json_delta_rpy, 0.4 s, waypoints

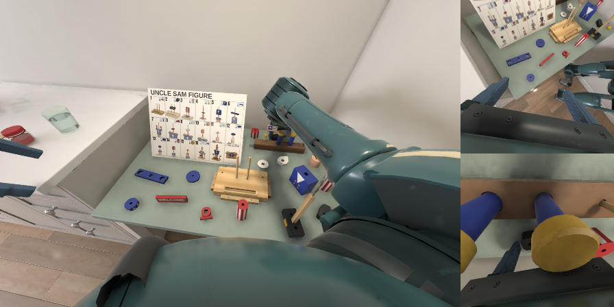R 564 -540 26, 28 -10 -96, 35 94 1, 70. L 461 248 284, 9 -56 -82, -99 -17 0, 110. Base. Head -26 45. Camera 102 -36 531, 63 -31 -71, -44 -90 0

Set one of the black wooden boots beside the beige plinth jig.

{"right": {"position": {"x": -0.4, "y": -0.9, "z": 0.0}, "grip": 0.42}, "left": {"position": {"x": -0.1, "y": 0.0, "z": -0.1}}, "base": {"forward": 0.0, "left": 0.1, "turn_left": 0.0}}
